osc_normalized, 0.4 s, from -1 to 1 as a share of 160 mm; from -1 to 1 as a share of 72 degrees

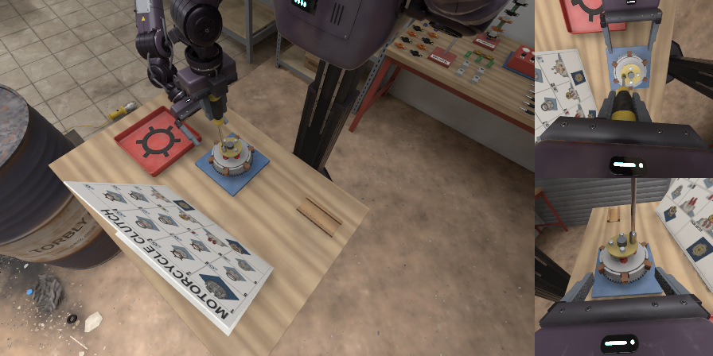R 340 -178 937, 0 84 -54, 100 0 0, 110. L 364 -96 1104, 0 1 -100, -99 15 0, 29. Base. Camera 611 255 1539, -38 -28 -88, -65 76 4

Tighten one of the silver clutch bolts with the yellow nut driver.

[0.000, 0.000, 0.000, 0.000, 0.000, 0.000, -0.99, -0.016, 0.014, -0.002, 0.002, -0.004, -0.661, 1.00, 0.000, 0.000, 0.000]
